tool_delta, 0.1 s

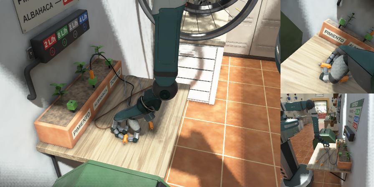R -69 623 617, -11 97 -24, -91 0 41, 7, tips 17 27 106, 19 55 108, 6 43 74. Base. Camera 619, -1 58 82, 100 2 0

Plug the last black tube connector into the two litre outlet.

R499499501500500500496t500505499i500498498m500500499
